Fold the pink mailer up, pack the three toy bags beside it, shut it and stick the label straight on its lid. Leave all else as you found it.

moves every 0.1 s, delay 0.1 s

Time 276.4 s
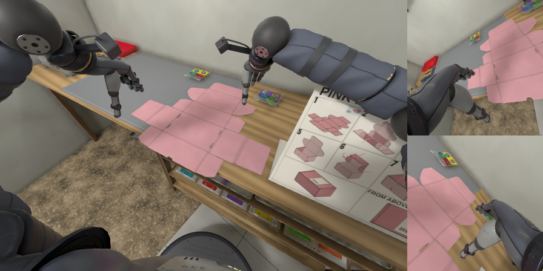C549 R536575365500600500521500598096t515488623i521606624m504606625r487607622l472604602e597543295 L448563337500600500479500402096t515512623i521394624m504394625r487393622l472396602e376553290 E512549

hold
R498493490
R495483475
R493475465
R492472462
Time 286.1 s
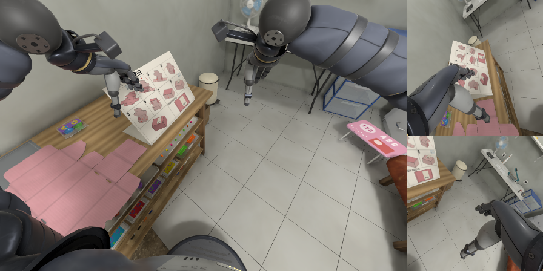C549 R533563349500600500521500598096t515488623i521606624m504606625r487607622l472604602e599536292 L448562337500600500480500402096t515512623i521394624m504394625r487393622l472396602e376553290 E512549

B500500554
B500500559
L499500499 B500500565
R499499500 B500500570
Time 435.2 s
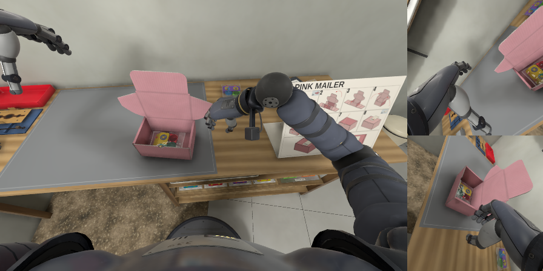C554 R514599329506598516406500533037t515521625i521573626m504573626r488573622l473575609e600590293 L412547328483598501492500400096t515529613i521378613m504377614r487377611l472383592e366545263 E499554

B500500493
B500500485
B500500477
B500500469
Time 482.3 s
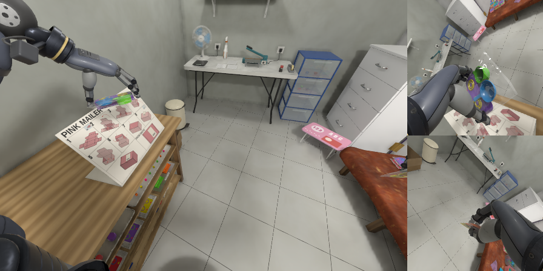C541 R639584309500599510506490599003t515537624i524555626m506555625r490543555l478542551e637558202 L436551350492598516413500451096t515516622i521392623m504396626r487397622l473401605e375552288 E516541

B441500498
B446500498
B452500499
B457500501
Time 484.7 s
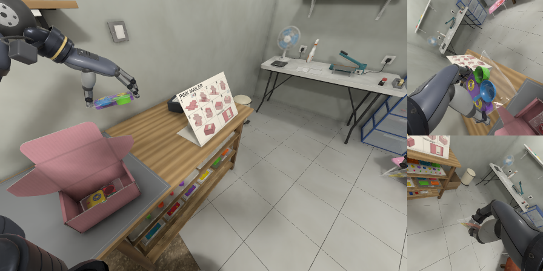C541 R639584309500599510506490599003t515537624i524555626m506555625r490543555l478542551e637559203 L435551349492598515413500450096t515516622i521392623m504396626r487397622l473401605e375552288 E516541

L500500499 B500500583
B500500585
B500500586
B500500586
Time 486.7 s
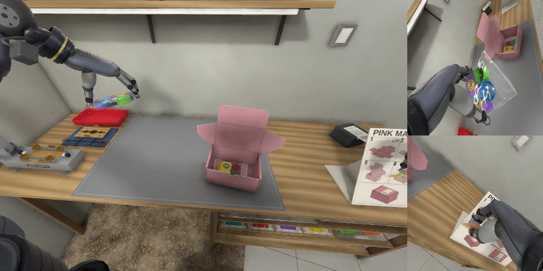C541 R639584309500599510506490599003t515537624i524555626m506555625r490543555l478542551e637558203 L436551349492598515413500451096t515516622i521392623m504396626r487397622l473401605e375552288 E516541

R501500499
hold
L500500500
hold
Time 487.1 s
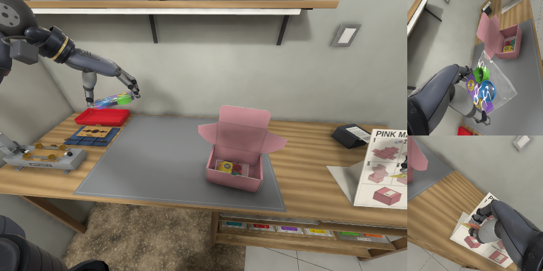C541 R639584309500599510506490599003t515537624i524555626m506555625r490543555l478542551e637558202 L436551350492598516413500451096t515516622i521392623m504396626r487397622l473401605e375552288 E516541

hold
E497501
E479511
E454527
Rt502516494i499493498m500495497 E433539
E431540
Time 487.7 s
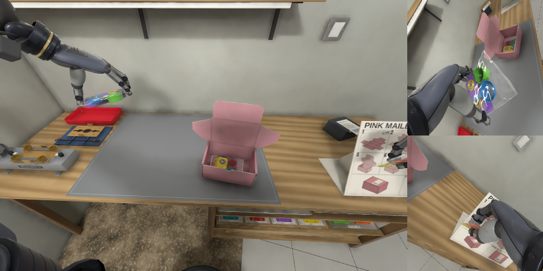C543 R633583319500599510499490599003t515537624i524555626m506555625r490543555l478542551e638557212 L427551345491598515416500445096t515516622i521392623m504396626r487397622l473401605e371552280 E512543

E451528
hold
hold
hold
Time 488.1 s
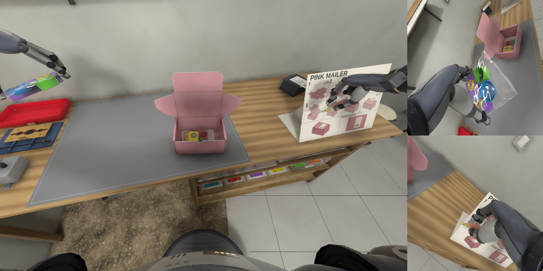C551 R608580350497599510475490596003t515537624i524555626m507556625r490543555l478542551e638554248 L402548326487598512432500427096t515516622i521392623m504396626r487397622l473401605e362549249 E498551

hold
hold
hold
R476504497500503500500 L520512507500495499500
R451509494500505500500 L540524514501489498500
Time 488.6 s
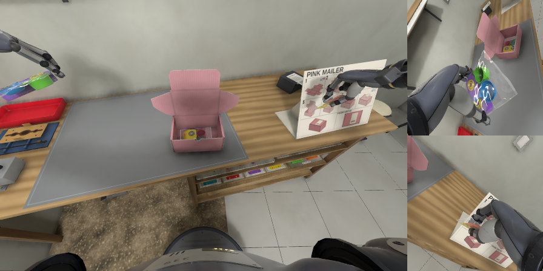C551 R604581350497599510476490597003t515537624i524555626m507556625r490543555l478542551e638555250 L404549327488599512435501424096t515516622i521392623m504396626r487397622l473401605e363549250 E497552

R440511493500506500500 L548531518501487498500
R441511493500507500500 L548530518501487498500
R441510493500507500500 L548529517501487498500
R441510493500507500500 L548529516501487498500
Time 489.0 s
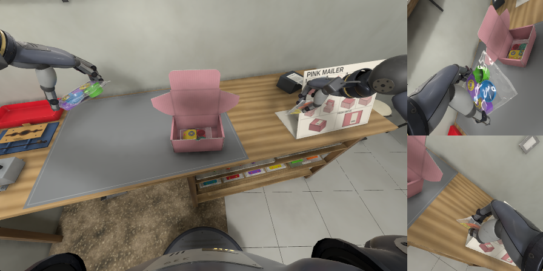C552 R578586347499599510486490598003t515537624i524555626m507556625r490543555l478542551e633570262 L425562334488599511450503413096t515516622i521392623m504396626r487397622l473401605e366552261 E497552

R441510493500506500500 L548530516501487498500
R444509493500506500500 L548530517501486498500e521509542
R465505495 L548529517501486498500e528510545
R488502498 L548528516502487498500e532513544
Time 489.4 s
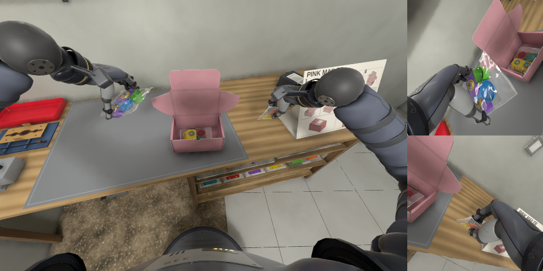C552 R557589344500599511494489599003t515537624i524555626m507556625r490543555l478542551e621581278 L445575341488599509469505405096t515516622i521392623m504396626r487397622l473401605e376557279 E497552

L550528516502487498500
R502500500 L553529517502487499500
L556530518502487499500
L557530519502487498500
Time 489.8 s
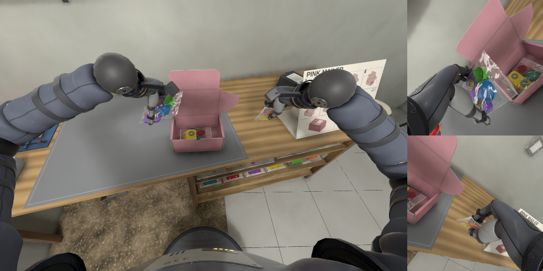C551 R557589344500599510494490599003t515537624i524555626m507556625r490543555l478542551e621581279 L464586348489599510485508401096t515516622i521392623m504396626r487397622l473401605e389562294 E497552

L551529517502487498500e554513530
L540528514502488498500
L520528510502492493500
Rt503515494i498492497m499495498 L504529507502497488500
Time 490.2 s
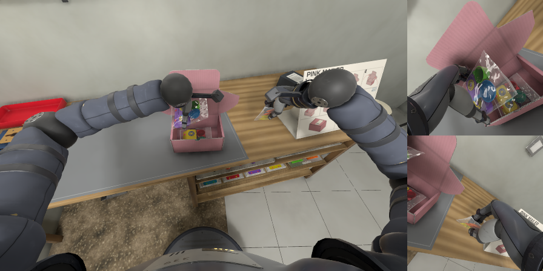C552 R557589344499599510494490599003t515537624i524555626m507556625r490543555l478542551e620581279 L484600355492599510505510401096t515516622i521392623m504396626r487397622l473401605e411571307 E497552

L495528505503501484500
L495528504503502483500
L497528503503502483500
L498526502503502484500t498491502i500507502m500505500
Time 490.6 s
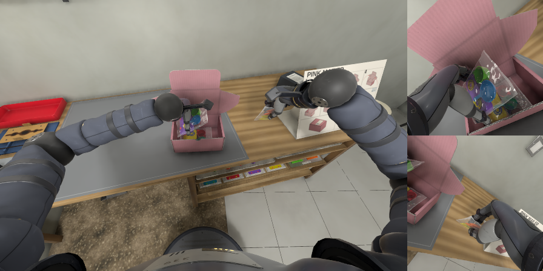C552 R557589344499599510494490599003t516537624i524555626m506556625r490543555l478542551e621581279 L484612357516598514506513401096t515516622i521392623m504396626r487397622l473401605e403582298 E497552

L498516500502501489500t499497501i500502501m500502500r500501500l500499500
Lt500501500i500499500m500499500r500499500e493502494
Lt500502499i500498499m500498499r500498500l500498499
L500502500t500502499i500498498m500496498r500496499l500497499
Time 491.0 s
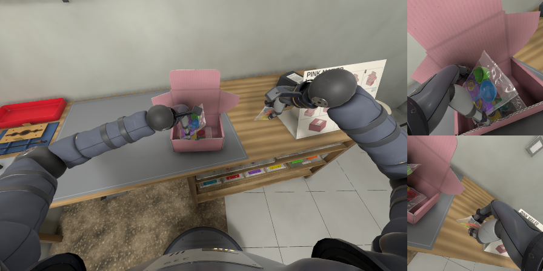C552 R557589344499599510494490599003t516537624i524555626m506556625r490543555l478542551e621581279 L484616357525596515506514401096t515518621i521390622m504395626r487396622l473400604e399584294 E497552

Lt500503499i500496497m500495497r500495498l500497498
Lt500507496i500494496m500489495r500492496l501494496
Lt500506496i500497498m500489494l500493496
Li500501501m500489494
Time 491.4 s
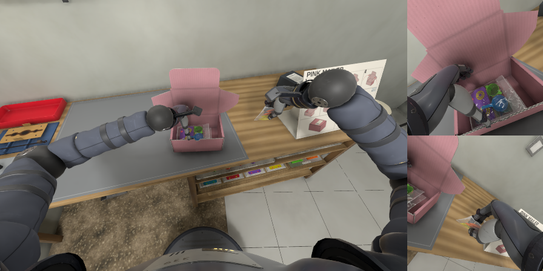C552 R557589344499599510494490599003t516537624i524555626m506556625r490543555l478542551e621581279 L484616357525596515506514401096t515522618i521385619m504388622r487389619l474396602e399584294 E497552

Lm500491496r500498499
Lt499501498l499496497
Lt500497500
Lt500496502m500501500
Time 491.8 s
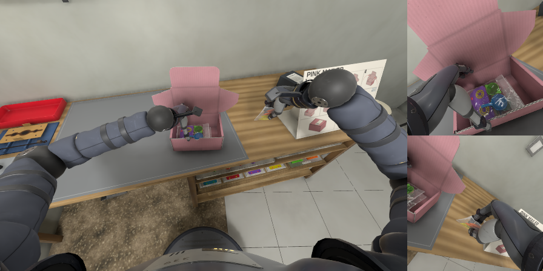C552 R557589344499599510494490599003t516537624i524555626m506556625r490543555l478542551e621581279 L484616357525596515506514401096t515524616i521387620m504380618r487387618l473391599e399585294 E497552

Lt501495503m500502501
Lm500503502
Lt500498501m500504502
Lt500496501i500502501
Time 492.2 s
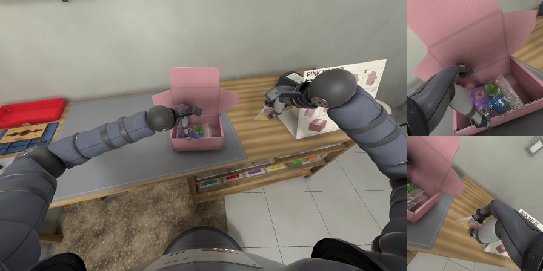C552 R557589344499599510494490599003t516537624i524555626m506556625r490543555l478542551e621581279 L484616357525596515506514401096t515520619i521388620m504382619r487387618l472389598e399585294 E497552

Lt500499500i500500499m500504502
Rt501515494 Li500500499
R500500499 Li500499499
R500501499 Li500499500
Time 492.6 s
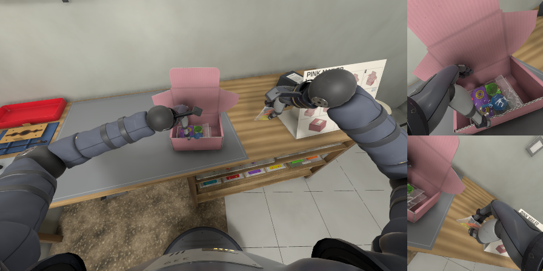C552 R557589344499599510494490599003t515537624i524555626m506556625r490543555l478542551e621581279 L484616357525596515506514401096t515519619i521388620m504387621r487387618l472389598e399584294 E497552

hold
hold
hold
L502494492499501503500
L504490483497501506500
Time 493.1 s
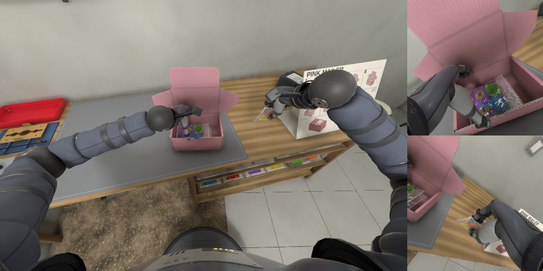C552 R557589344499599510494490599003t515537624i524555626m506556625r490543555l478542551e621581279 L484616357525596515506514401096t515519619i521387620m504387622r487387618l472389598e399584294 E497552

L509494472496501510500
L512504465495501512500
L509516470495501510500
L504525480e505508499
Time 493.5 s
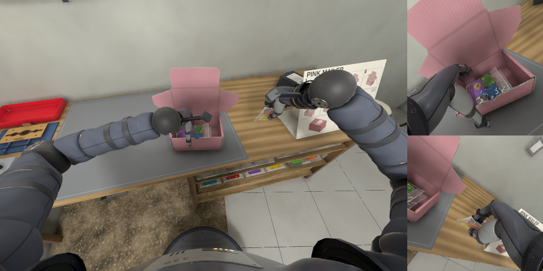C552 R557589344499599510494490599003t515537624i524555626m506556625r490543555l478542551e621581279 L487615346513599510503509401096t515519619i521387620m504387622r487387618l472389598e403583297 E497552

L500528489499500502500e500509495
L499525495
L500520499
L501515500
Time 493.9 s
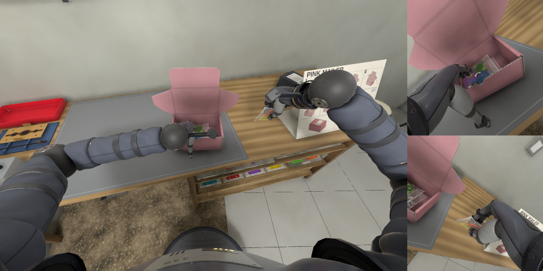C552 R557589344499599510494490599003t515537624i524555626m506556625r490543555l478542551e621581279 L488627340508599507503507400096t515519619i521387620m504387622r487387618l472389598e405588296 E497552

R500500500
L500503500
hold
hold
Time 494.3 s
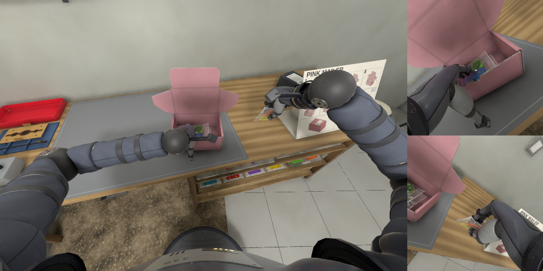C551 R557589344499599510494490599003t515537624i524555626m506556625r490543555l478542551e621582279 L488629341508599508503508400096t515519619i521387620m504386621r487387618l472389598e405589295 E497552

L500501503
L500501506
L500501508
Rt501515495i497491497 L499501508
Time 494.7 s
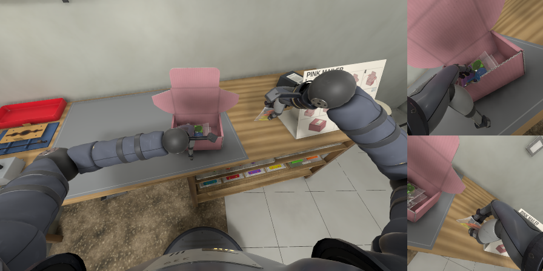C551 R557589344499599510494490599003t515537624i524555626m506556625r490543555l478542551e621581279 L488629342508599508503508400096t515519619i521387620m504386621r487387618l472389598e405589296 E497552

L499501505m500501501
hold
L500501501
Lm500502501
